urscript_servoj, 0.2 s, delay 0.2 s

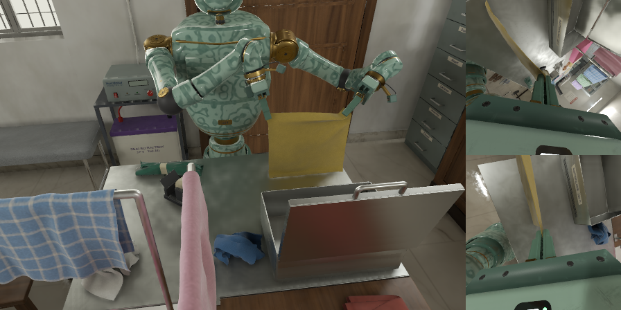R joints 84 -9 -65 101 108 -134 53, 397 146 248, 27 28 -92, 96 0 28, 2. L joints -4 57 44 112 145 -110 108, 395 408 246, 43 -68 -59, 67 -20 72, 2. Torso joints 292. Base. Camera 1322 26 769, -81 0 -59, 2 100 -3
servoj([1.4670, -0.1600, -1.1286, 1.7628, 1.8936, -2.3330, 0.9261]) # right
rq_move(250) # right
servoj([-0.0632, 0.9863, 0.7593, 1.9610, 2.5310, -1.9249, 1.8769]) # left
rq_move(250) # left
set_torso([0.292])
set_base([0.000, 0.000, 0.0000])

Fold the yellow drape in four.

servoj([1.6186, -0.1646, -1.0806, 1.7285, 2.1157, -2.3091, 1.0036]) # right
rq_move(248) # right
servoj([-0.1593, 1.0417, 0.9585, 2.0473, 2.6173, -1.9365, 2.1095]) # left
rq_move(248) # left
